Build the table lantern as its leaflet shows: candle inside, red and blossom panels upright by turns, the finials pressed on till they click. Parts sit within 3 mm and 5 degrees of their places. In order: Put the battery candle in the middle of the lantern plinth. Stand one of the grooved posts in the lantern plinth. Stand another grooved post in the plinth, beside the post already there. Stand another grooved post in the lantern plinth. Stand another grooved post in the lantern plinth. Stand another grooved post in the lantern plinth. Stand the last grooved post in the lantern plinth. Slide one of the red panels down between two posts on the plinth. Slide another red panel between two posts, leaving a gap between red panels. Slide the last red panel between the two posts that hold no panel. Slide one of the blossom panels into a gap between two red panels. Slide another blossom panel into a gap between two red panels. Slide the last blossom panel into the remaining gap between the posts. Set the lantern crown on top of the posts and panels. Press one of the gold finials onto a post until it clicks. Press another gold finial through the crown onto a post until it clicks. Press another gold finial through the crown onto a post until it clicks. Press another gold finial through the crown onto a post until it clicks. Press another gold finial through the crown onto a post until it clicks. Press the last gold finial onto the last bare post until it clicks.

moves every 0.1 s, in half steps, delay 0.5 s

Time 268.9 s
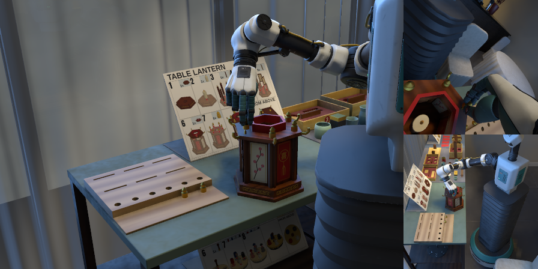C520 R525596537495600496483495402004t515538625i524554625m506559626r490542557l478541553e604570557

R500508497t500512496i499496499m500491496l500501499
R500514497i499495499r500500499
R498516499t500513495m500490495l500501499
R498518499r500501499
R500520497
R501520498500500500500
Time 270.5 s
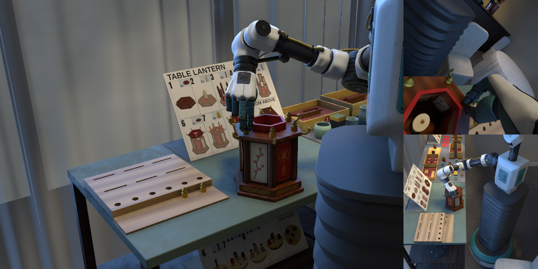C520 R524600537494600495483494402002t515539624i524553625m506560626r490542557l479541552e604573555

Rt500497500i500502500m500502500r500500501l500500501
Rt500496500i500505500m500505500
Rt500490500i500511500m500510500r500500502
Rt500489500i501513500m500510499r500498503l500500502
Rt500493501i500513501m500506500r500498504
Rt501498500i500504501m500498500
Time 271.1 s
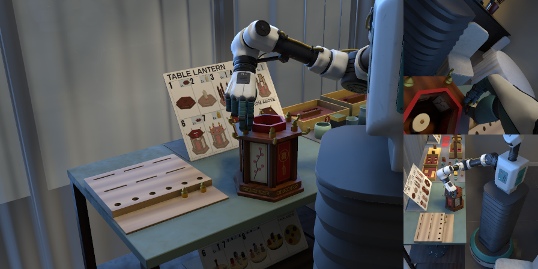C520 R524600537494600495483494402005t514537624i524554625m506561626r490542559l478541553e603573555

Ri500499501m500495500r500500502l500500502
Ri500497500r500500502
R500486497r500500502
R500468497r500500502l500500502
R488446503502500504500
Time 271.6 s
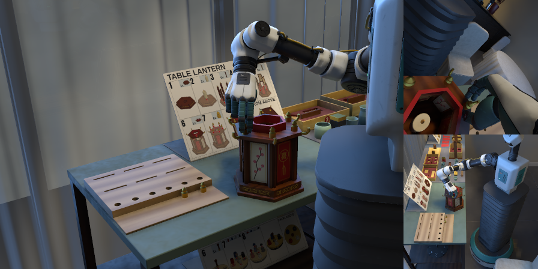C520 R524601537495600495483494402027t514527625i524568625m506570625r490540563l478541555e603573555

R467434510504498511500l501499502
R442430515508498516500
R424434522510500523500
R411444526509504525500
R404458531504508524500
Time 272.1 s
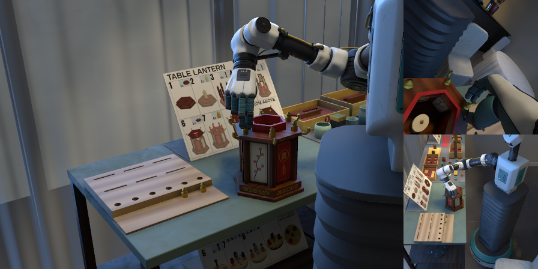C520 R523594538493600496483495402022t515528624i524565625m506566625r490540566l478540558e603571557

R401482532498512519500
R400508533493516515500
R404536531491520508500
R410558523490524503500
R420574511490524497500
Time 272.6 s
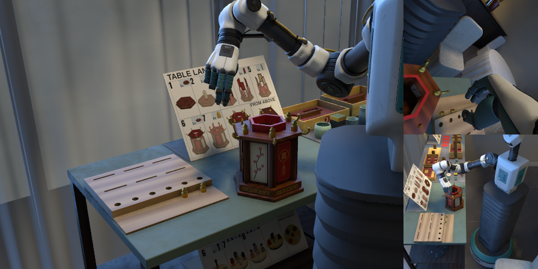C520 R505581544476597501482497402022t515528624i524565625m506566625r490540566l479540559e583575552

R430584498489524491500
R437590483490522487500
R444592468491520483500
R450590453493516479500
R456586440494514475500
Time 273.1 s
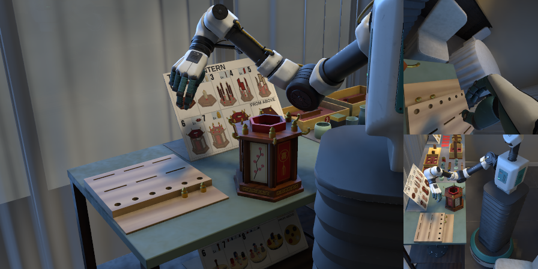C520 R482590551471596498466488407022t515528624i524565625m506566625r490540566l479540559e563579541

R462578429497510475500
R466570420498506473500
R474560413500502474500
R480548413501500476500
R487542423503500480500
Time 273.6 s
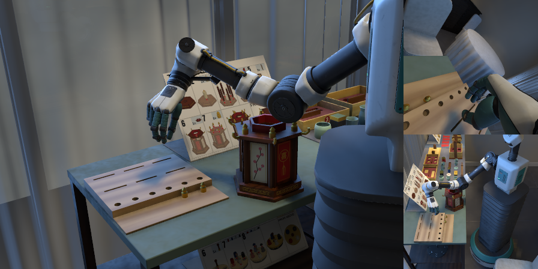C520 R468613542486599493451487414022t515528624i524565625m506566625r490540566l479540559e549581527

R489536443502500484500
R496526466
R500512484
hold
R501496498500498500500
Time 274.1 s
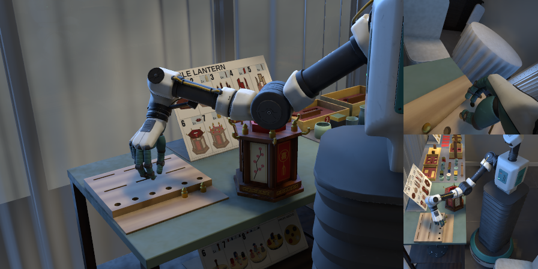C520 R462629521509599492447498415022t515528624i524565625m506566625r490540566l479540559e538579511

hold
hold
B500500499
B497502489
B492507472
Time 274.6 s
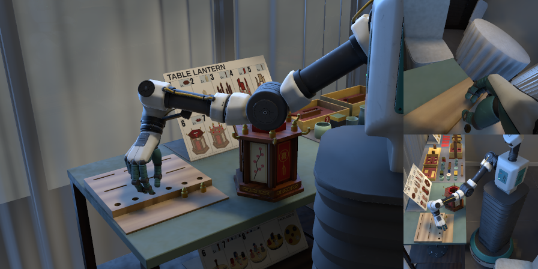C520 R462632519511599492447500415022t515528624i524565625m506566625r490540566l479540559e536578509

B487511455
B485512448
B486511450
B490509463
B495504482
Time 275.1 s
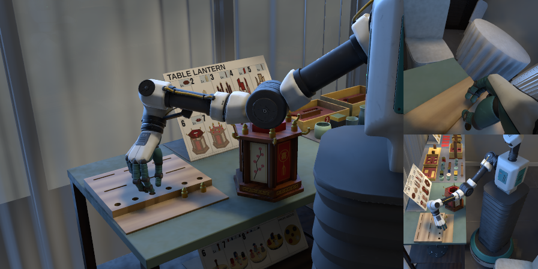C520 R465632522512599492445500417022t515528624i524565625m506566625r490540566l479540559e539578509

hold
hold
hold
hold
hold
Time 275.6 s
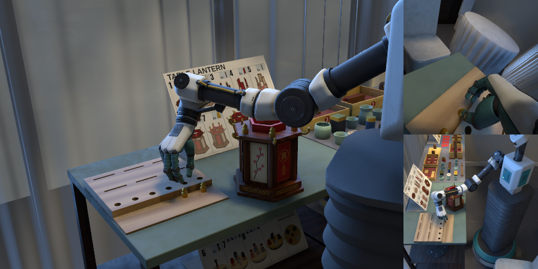C520 R482631531510599491433500425022t515528624i524565625m506566625r490540566l479540559e553577509

hold
hold
hold
R501512498
R502528496
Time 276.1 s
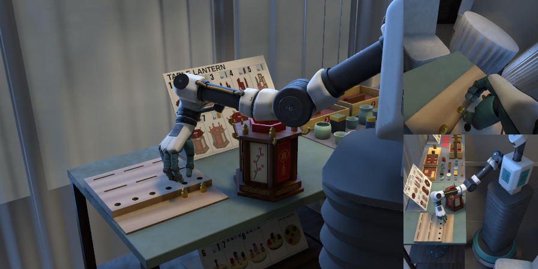C520 R481632532510599490434500425022t515528624i524565625m506566625r490540566l479540559e553578509

R502540496
R502540496
R502532496
R501520498
R501508498
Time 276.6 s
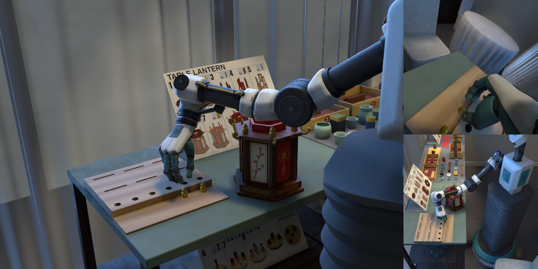C520 R482635532510599490434500425022t515528624i524565625m506566625r490540566l479540559e552577509

hold
Rt499500500
hold
hold
hold
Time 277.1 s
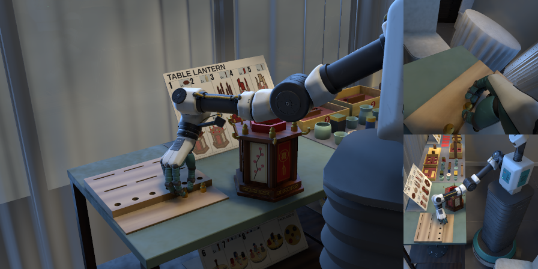C520 R481642532510599490434500425022t516528624i524565625m506566625r490540566l479540559e550574510

hold
hold
R504496497t498499501
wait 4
Rt500507499i500495500m500495500
hold
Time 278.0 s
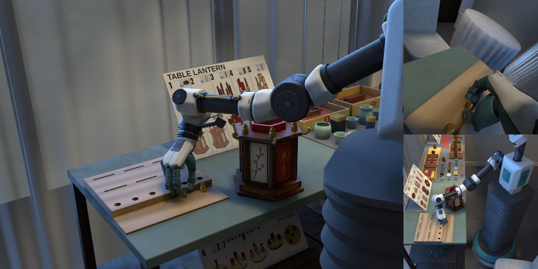C520 R482642532510599490434500425022t515529625i524565625m506566625r490540566l479540559e551575510

Ri500495500m500495500
Rt500504500i500495500m500495500
Rt500499500i500495500m501500500
Ri500495500
R502496496i500495500
Ri500495500
Rt500502499i500499499m499498499
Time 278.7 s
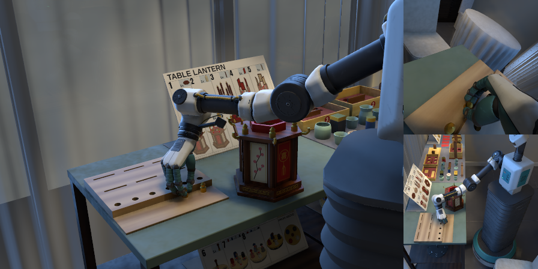C520 R482642532510599490434500425011t515534624i524560625m506561626r490540566l479540559e551575510

Rt501507499i499498499m499496499r500500498l500500499
R502488496t500506499r500500497l500500497
R502474496t500504500
R502462496r500500497
R501458498t500503499m500497499r500501498l500500498
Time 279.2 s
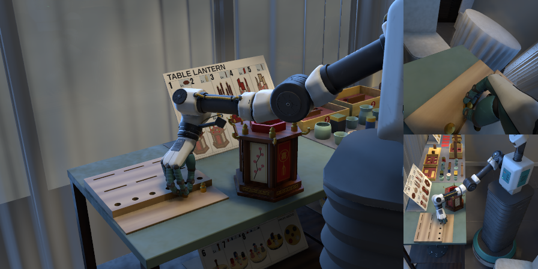C520 R482642532510599490434500425009t515533624i524553626m507561625r490540566l479540559e551575510

R502466496
Ri500499500r500501499
R502492496
hold
hold
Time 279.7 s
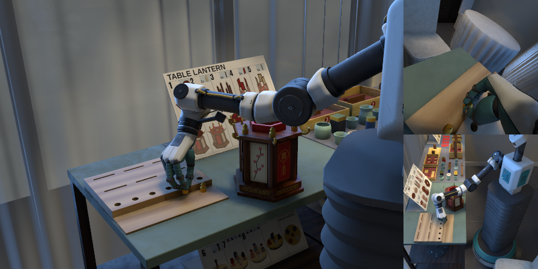C520 R482637532510599491434500425005t515536624i523552625m506559625r490540562l479540556e553577509

R510476503500504500500
R520452509502506501500
R533424515502508501500
R542406518502508501500
R547394523502510501500
R550392525502512501500t499505499i500498499m500497499r500500499
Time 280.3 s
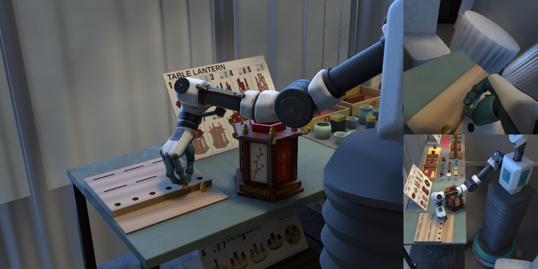C520 R482635532510599490434500425004t515536624i523552625m506559625r490541561l478540555e554579509

R555396529499514502500r500501498l500501499
R563404534499516502500t499506498m500496499
R578420542501518503500t500506498m500495498r500501498l500501498
R590440548501522503500
R599464553501524503500r499500498
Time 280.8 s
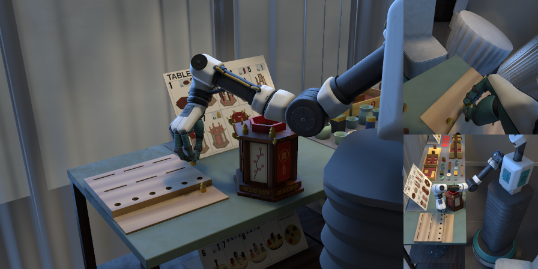C520 R491614537508599492428500431004t515536624i523552625m506559625r490541561l478540555e563585513

R604480556501526503500
R602488555503524504500
R597486552503522504500
R587484544501520503500
R577484539501520503500
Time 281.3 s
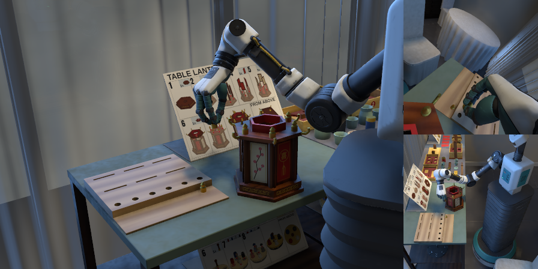C520 R511595548503600492417498445003t515537624i524551624m506559625r490542558l478541553e584586529

R564490532501516503500
R541508522501510503500
R521524511
R504522502499502502500
R500510500
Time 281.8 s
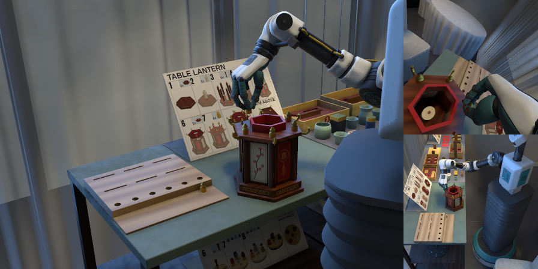C520 R534592561499600494408497461003t515538624i524551624m506559625r490542557l478541553e624571545

R498500499
hold
hold
hold
hold
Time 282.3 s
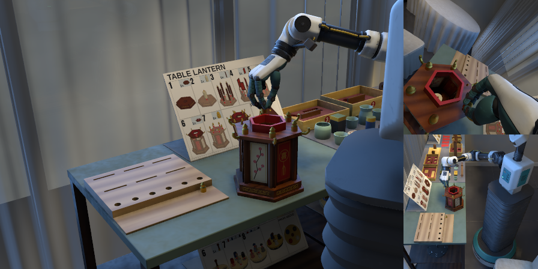C520 R540596564497600494406495466003t515538624i524551624m506559625r490542557l478541553e635560547

R496498498
hold
Rm499494497r500501500
hold
hold
R501498498502500501500t500507498m500493497
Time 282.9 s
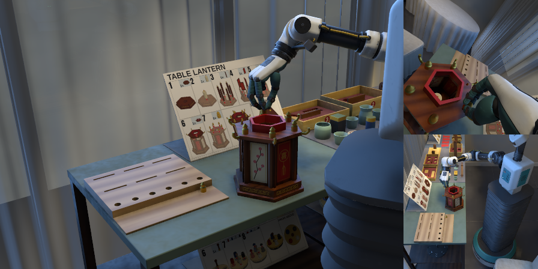C520 R540596564497600494406495466003t515538624i524551624m506559625r490542557l478541553e635560547

R501498498501500503500t500510496i499498499m500492496r500500499l501501499
R501500498502500505500t500511496m500491496
R499500497501500507500l500501499
R499502497r500501499l500500499
R499504497500500504500t499506498i500500501m500493496
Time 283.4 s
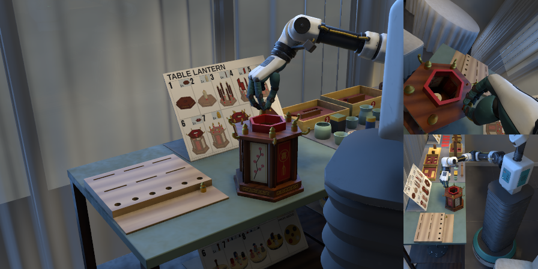C520 R539596565497600494406495466002t515538624i524551624m506559625r490543558l478541553e635561547

R499510497
R499514497i500499500m500492497
R499518497
R499520497
R499520497
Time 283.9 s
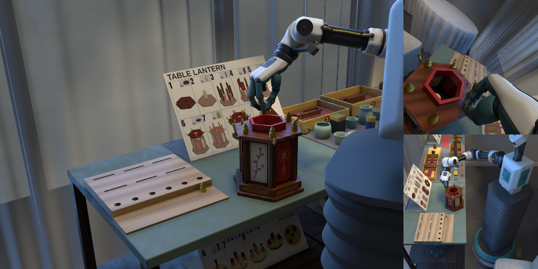C520 R540597565493600494406491466002t515538623i523551624m506559625r490543556l478542551e638557548

R501520498t499508498
R500510500t499504499i500501500m500495498r500499501l500500501
R500500500t500505499i500499500m500496499r500499502l501499502
R500498500
Rr500499502l501499502
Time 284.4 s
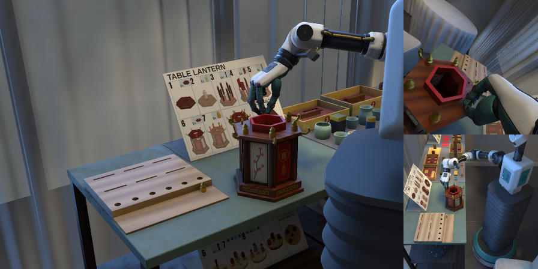C520 R539600564491600495407490466001t515538623i523550625m506559625r490543556l478542551e638559547

Ri499499499
hold
hold
Rt500502499i500499500m500497499
Rt501500500i501500500m500499500
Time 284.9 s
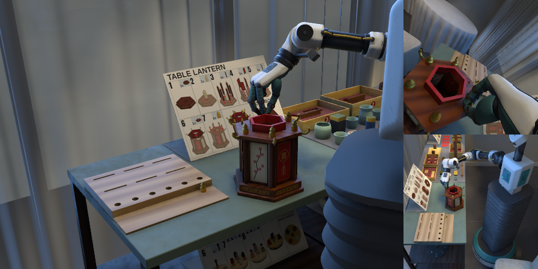C520 R540600565492600495406491466002t515538624i524550625m507560626r490542559l479541553e639558547

R498500499t500498500i501502500m500502500
Rt500496500i500505500m500505500
Rt499491500i501512501m500509500r500500502l500500501
Rt499489501i501514501m500509500r500500503l500500503
Rt500494501i500513501m500505500r500500503
Ri499505500m500498500r500500503l500500503
Rt500501500
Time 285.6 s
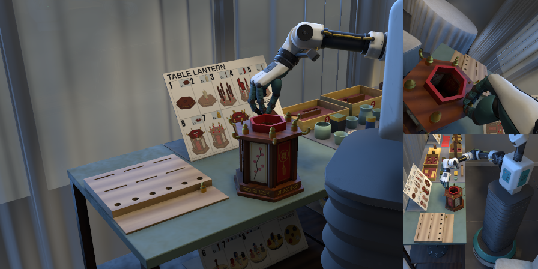C520 R540600565492600495406491466004t516537624i524551624m507560626r490542559l479540554e638558547

Rr500500502
R499484497i500499500l500500501
R499466497r500499501
R492452498500508500500r500499501
R483452498500520500500r500499501l501499501
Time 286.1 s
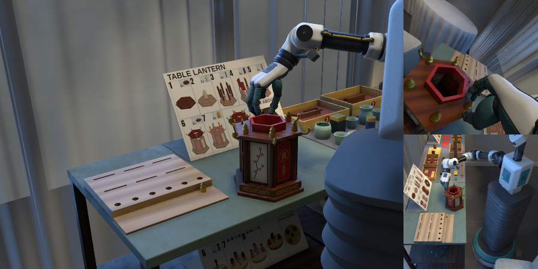C520 R540600565492600494406491466024t515528625i524566625m507567626r490541563l478540557e638559547

R477468497498530499500
R471486498498536499500r500500501
R469500499496540498500
R467504498496542498500
R467504498498542499500
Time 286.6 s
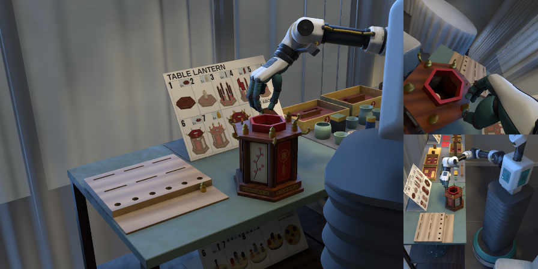C520 R539594565492600495405491469022t515528624i524565625m507566626r490541565l478540558e639553549

R468504496498542499500
R470504497498540499500
R470504497498540499500
R470504497499540497500
R470504497499542497500
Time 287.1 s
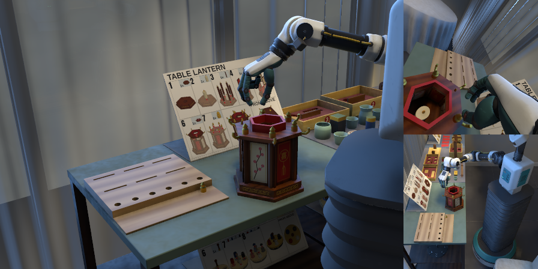C520 R531593565492599495400492505022t515528624i524565625m507566626r490540566l479539559e633568544

R471502496499542497500
R472502494498540499500
R473500490498540499500
R476502489497540496500
R475498487497540496500
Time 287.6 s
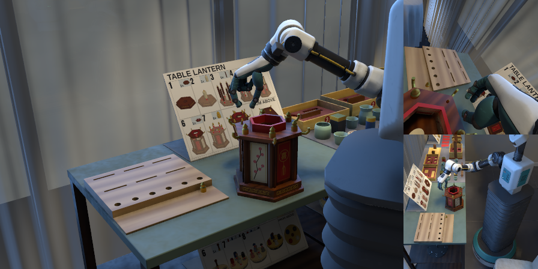C520 R525594565491599495407493535022t515528624i524565625m507566626r490540566l479539559e615588532

R476498485499540497500
R479498484499540497500
R479498484499540497500
R478498486499540497500
R478498486499542497500
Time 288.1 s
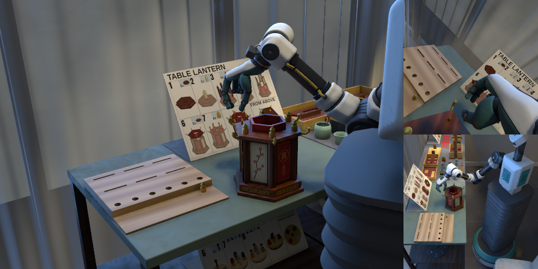C520 R518595564490599496425495566022t515528624i524565625m507566626r490540566l479539559e593598516

R479498484498542499500
R479496484498540499500
R479498484496540498500
R479496484497540496500
R479498484499542497500
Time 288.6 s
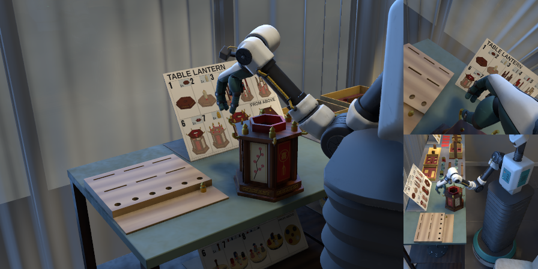C520 R513595561491600497452498587022t515528624i524565625m507566626r490540566l479539559e575599501

R479496484498542499500
R479500484498540499500
R480506482498540499500
R481514481498540499500
R483522477496540498500
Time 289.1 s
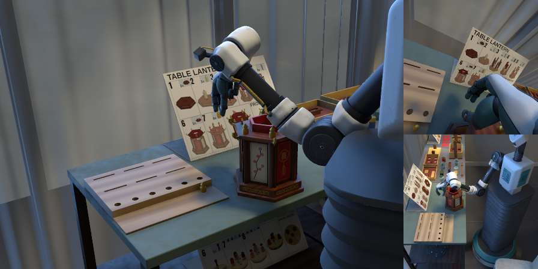C520 R507595557491600498485501599022t515528624i524565625m507566626r490540566l479539559e563594492

R484532475496540498500
R485542474496540498500
R486552472498542499500
R488556471498542499500
R488560471498540499500
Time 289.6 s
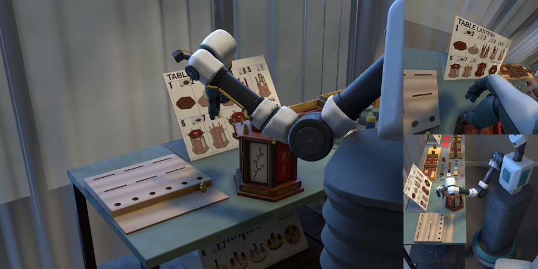C520 R502597554491600499520502598022t515528624i524565625m507566626r490540566l479539559e555589488

R488562471496540498500
R487562470496540500500
R487560470497542501500
R488560471498542499500
R488558471498540499500
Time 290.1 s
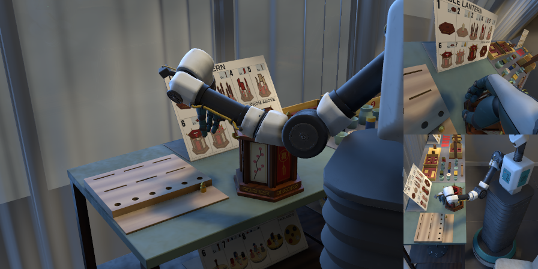C520 R498611547493600500555504583022t515528624i524565625m507566626r490540566l479539559e552587485

R491556475498534499500
R493548480497526501500
R498534487497516501500
hold
hold
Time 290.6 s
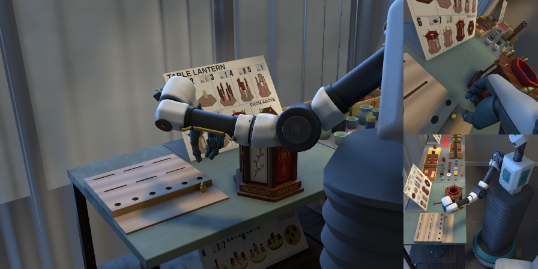C520 R495628540494600500581505559022t515528624i524565625m507566626r490540566l479539559e547581486

hold
hold
R501516498
R502532496
R502536496
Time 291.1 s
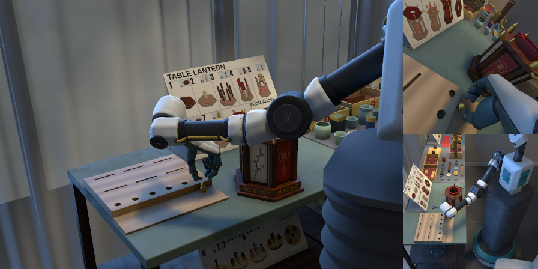C520 R494635538494600499587506548022t515528624i524565625m507566626r490540566l479539559e545577488

R499524497502500501500
R499512497
hold
hold
hold
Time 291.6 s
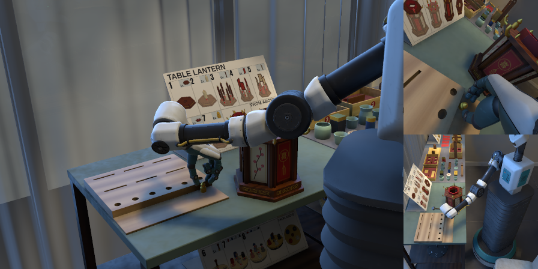C520 R494641538494600499587506548022t515528624i524565625m507566626r490540566l479539559e544577488

hold
hold
hold
R504496497
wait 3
Rt500505500i500495500m500494500
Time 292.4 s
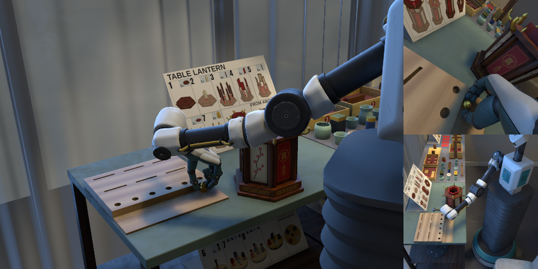C520 R494642538493600500587506548022t515528624i524565625m507566626r490540566l479539559e544576489

hold
Rt500505500i500495500m500494500
Rt500505500i500495500m500494500
Rt500504500i500495500m500494500
Rt500499500i500499500m500494500
Rt500503499i500498499m499498499
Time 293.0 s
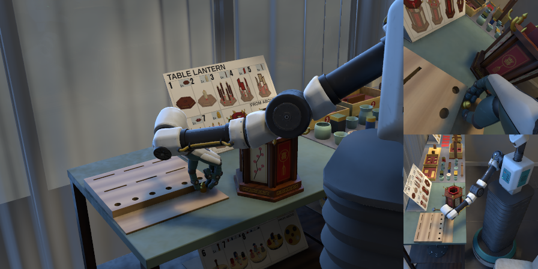C520 R494642538493600500587506548015t515532624i524562625m507561626r490540566l479539559e544577488

Rt501508498i499497499m499498498r500500499l500500499
R499494497r500500497l500500497
R501482498t500506498m500499499
R501468498i499496499r500500497
R501460498t500504499i499495498r500500497l500501498
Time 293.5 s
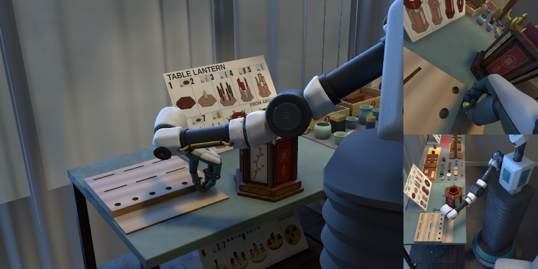C520 R494642538493600500587506548009t515533625i524558626m507555626r490540566l479539559e544577488

R502460496m500499500
R502474496t501505499r500501498l500501498
hold
Rr500501499
Rt502506498r500501499
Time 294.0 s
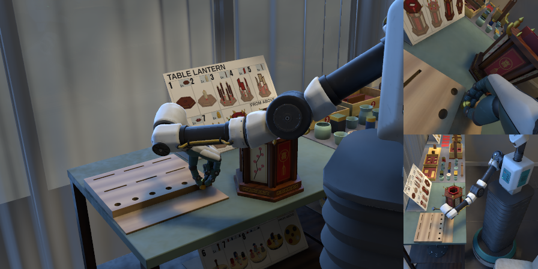C520 R494637538493600500587506549005t514536624i524558626m506555625r490540562l478540556e545578488

hold
R500494500500496500500r500500499l501500499
R500488504497490501500i499495499
R502482510494482503500
R501474514492474507500m500498499r500501499
R502468517492468507500
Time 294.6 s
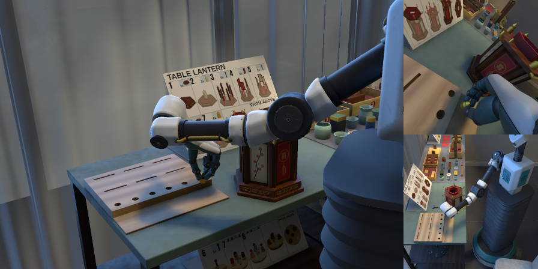C520 R494635538493600500587506549005t514537624i524558625m506554625r490542560l478540554e545578487

R504460518492464507500
R504454518494464506500t501506498l500501499
R505450516496464507500r499500499
R508444515499462506500
R513438514501462507500
